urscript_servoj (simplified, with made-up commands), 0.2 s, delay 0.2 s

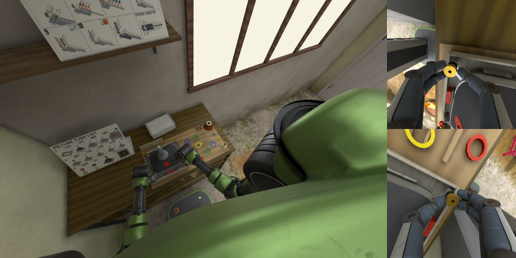R joints -21 -10 93 8 -57 161, 382 -100 884, -18 -14 -97, -78 -59 22, 20, tips 0 -20 146, 12 19 147, -12 16 146. L joints -15 -13 96 -9 -57 -160, 379 147 884, -22 -1 -97, 97 3 -22, 20, tips 0 20 146, 12 -18 148, -12 -17 147. Torso joints 829. Base. Camera 93 -29 1820, 47 -23 -85, -43 -90 0
right: servoj([-0.3674, -0.1795, 1.6300, 0.1468, -0.9967, 2.8103])
right: rq_move(215)
right: set_thumb([0.000, -0.020, 0.146])
right: set_index([0.012, 0.019, 0.147])
right: set_middle([-0.012, 0.016, 0.146])
left: servoj([-0.2579, -0.2251, 1.6721, -0.1521, -0.9937, -2.7967])
left: rq_move(214)
left: set_thumb([0.000, 0.020, 0.146])
left: set_index([0.012, -0.018, 0.148])
left: set_middle([-0.012, -0.017, 0.147])
set_torso([0.829])
set_base([0.000, 0.000, 0.0000])

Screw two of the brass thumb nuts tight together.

right: servoj([-0.3672, -0.1800, 1.6301, 0.1455, -0.9990, 2.8082])
right: rq_move(200)
right: set_thumb([0.000, -0.023, 0.146])
right: set_index([0.012, 0.022, 0.147])
right: set_middle([-0.012, 0.021, 0.146])
left: servoj([-0.2591, -0.2252, 1.6706, -0.1525, -0.9924, -2.7950])
left: rq_move(200)
left: set_thumb([0.000, 0.023, 0.146])
left: set_index([0.012, -0.022, 0.147])
left: set_middle([-0.012, -0.022, 0.147])
